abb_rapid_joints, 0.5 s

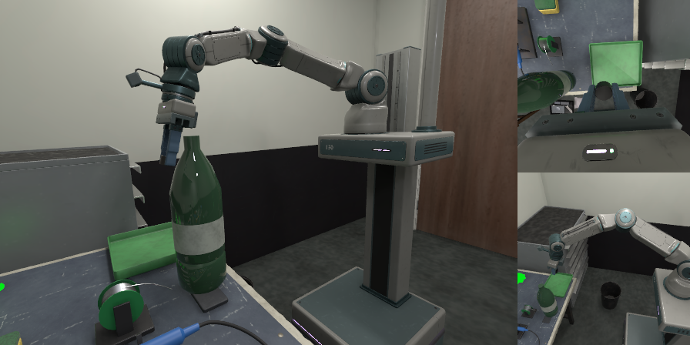R joints 24 67 53 65 -60 59 -152, 770 -4 969, 24 -2 -97, 2 -100 3, 30. Torso joints 602. Camera 910 553 1028, -55 -82 -18, -82 56 -4
MoveAbsJ [24.3,67.2,53.4,64.8,-60.3,58.8,-151.6], vmax, fine, tool0;
g_MoveTo 30.0;
Set_torso [602.2];

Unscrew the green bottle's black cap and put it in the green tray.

MoveAbsJ [26.0,72.5,41.7,72.8,-73.5,35.3,-135.6], vmax, fine, tool0;
g_MoveTo 20.0;
